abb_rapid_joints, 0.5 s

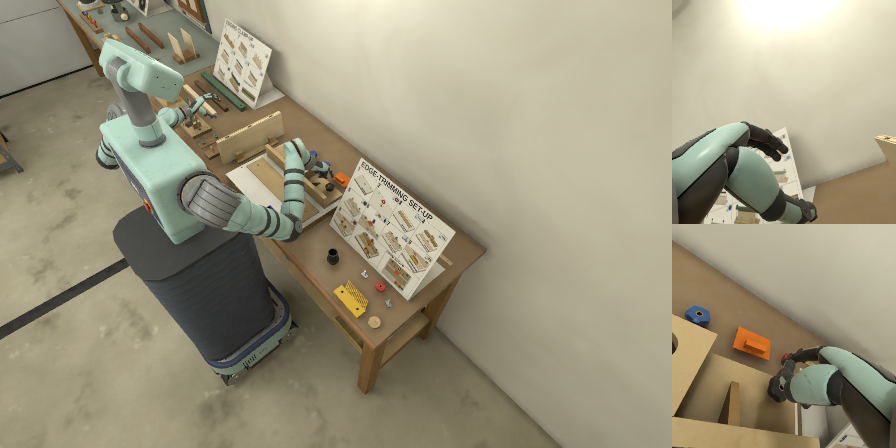R joints 35 11 -35 94 40 -124 112, 492 -86 104, -5 5 -100, 88 -47 -7, 0, tips 27 65 79, 25 93 102, 5 34 54. L joints -23 36 21 106 116 -15 -45, 391 492 172, 77 -20 -61, -64 -30 -71, 60, tips 12 -3 104, 18 -76 105, 4 -76 105. Torso joints 327. Base. Camera -147 -907 1182, 40 46 -80, 75 -66 0
T_ROB_R: MoveAbsJ [35.3,11.0,-34.6,94.1,40.4,-124.1,111.6], vmax, fine, tool0;
T_ROB_R: g_MoveTo 0.0;
T_ROB_R: Set_thumb [27.5,65.5,79.1];
T_ROB_R: Set_index [24.5,92.6,102.2];
T_ROB_R: Set_middle [4.9,33.9,54.0];
T_ROB_L: MoveAbsJ [-23.1,35.7,21.5,105.8,115.6,-15.4,-45.5], vmax, fine, tool0;
T_ROB_L: g_MoveTo 60.3;
T_ROB_L: Set_thumb [12.4,-3.0,104.1];
T_ROB_L: Set_index [18.0,-75.7,105.3];
T_ROB_L: Set_middle [3.5,-76.0,105.4];
Set_torso [327.2];
Set_base [0.0,0.0,0.0];

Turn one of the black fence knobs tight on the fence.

T_ROB_R: MoveAbsJ [34.2,-1.7,-29.1,87.7,39.7,-142.8,135.7], vmax, fine, tool0;
T_ROB_R: Set_thumb [27.4,65.4,79.1];
T_ROB_R: Set_index [24.7,92.1,101.7];
T_ROB_R: Set_middle [4.9,33.3,54.2];
T_ROB_L: MoveAbsJ [-23.1,35.5,21.5,105.7,115.6,-15.5,-45.6], vmax, fine, tool0;
T_ROB_L: g_MoveTo 60.6;
T_ROB_L: Set_thumb [12.5,-2.5,103.9];
T_ROB_L: Set_index [18.0,-76.0,105.5];
T_ROB_L: Set_middle [3.5,-76.7,105.4];
